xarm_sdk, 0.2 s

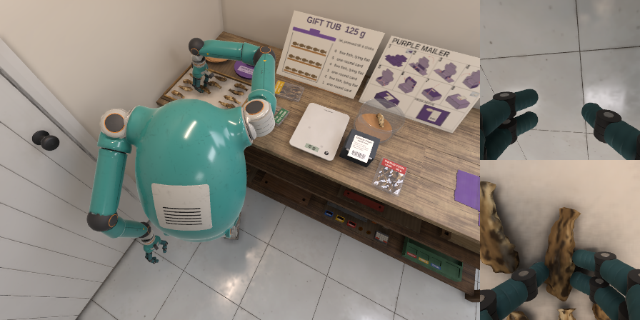R 502 42 788, 3 5 -100, -84 54 0, 19, tips 0 -18 146, 12 19 146, -12 16 147. L -250 251 340, -30 -11 -95, 77 -61 -17, 39, tips 0 29 146, 12 -28 146, -12 -28 146. Base. Camera -454 -212 1678, 51 4 -86, 4 -100 -3
right.set_servo_cartesian([502.2, 41.8, 787.8, 180.0, 3.7, -122.9])
right.set_gripper_position(126)
right.move_thumb(0.0, -18.1, 146.3)
right.move_index(11.5, 19.3, 146.3)
right.move_middle(-11.5, 16.0, 147.3)
left.set_servo_cartesian([-250.4, 251.3, 340.4, -169.6, 15.8, 54.7])
left.set_gripper_position(265)
left.move_thumb(0.0, 28.7, 145.8)
left.move_index(11.5, -27.8, 146.3)
left.move_middle(-11.5, -27.8, 146.3)
base.move(0.0, 0.0, 0.0)

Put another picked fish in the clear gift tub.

right.set_servo_cartesian([501.2, 42.2, 786.3, 179.8, 3.7, -122.8])
right.set_gripper_position(117)
right.move_thumb(0.0, -18.1, 145.0)
right.move_index(11.5, 15.3, 146.3)
right.move_middle(-11.5, 15.7, 145.9)
left.set_gripper_position(269)
left.move_thumb(0.0, 28.4, 145.4)
left.move_index(11.5, -28.1, 146.4)
left.move_middle(-11.5, -28.1, 146.4)
base.move(-0.1, 0.0, 0.0)
